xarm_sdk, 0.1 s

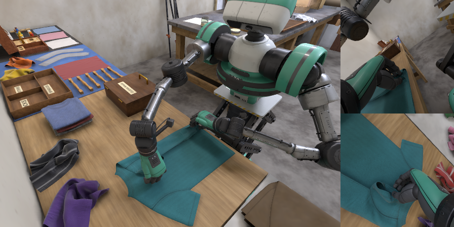R 598 5 29, -2 -48 -88, 1 88 -48, 9, tips 15 35 125, 21 59 125, 4 59 125, -12 59 122, -28 61 109. L 288 -43 33, -1 -46 -89, 1 89 -46, 8, tips 15 -35 124, 21 -58 125, 4 -59 125, -12 -59 122, -28 -61 109. Base. Camera 827 369 641, -51 -59 -63, -75 66 0
right.set_servo_cartesian([598.3, 5.5, 28.7, -151.5, -0.8, 178.7])
right.set_gripper_position(80)
right.move_thumb(15.0, 34.8, 124.5)
right.move_index(21.3, 58.9, 125.4)
right.move_middle(3.8, 58.8, 125.4)
right.move_ring(-12.3, 59.1, 121.6)
right.move_little(-27.8, 61.0, 108.9)
left.set_servo_cartesian([287.7, -42.6, 32.6, -152.4, -0.5, 179.4])
left.set_gripper_position(70)
left.move_thumb(14.8, -35.4, 124.2)
left.move_index(20.7, -58.0, 125.2)
left.move_middle(3.8, -58.7, 125.2)
left.move_ring(-12.2, -58.7, 121.8)
left.move_little(-27.9, -60.9, 109.3)
base.move(0.0, 0.0, 0.0)

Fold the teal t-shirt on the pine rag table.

right.set_servo_cartesian([598.3, 8.4, 28.2, -151.5, -0.8, 178.7])
right.set_gripper_position(149)
right.move_thumb(15.0, 29.8, 124.5)
right.move_index(21.3, 62.9, 125.4)
right.move_middle(3.8, 62.8, 125.4)
right.move_ring(-12.2, 63.1, 121.6)
right.move_little(-27.8, 65.0, 108.9)
left.set_servo_cartesian([287.9, -41.2, 32.3, -152.4, -0.5, 179.3])
left.set_gripper_position(140)
left.move_thumb(14.8, -30.4, 124.2)
left.move_index(20.7, -63.0, 125.2)
left.move_middle(3.7, -62.7, 125.2)
left.move_ring(-12.2, -63.7, 121.8)
left.move_little(-27.9, -64.9, 109.3)
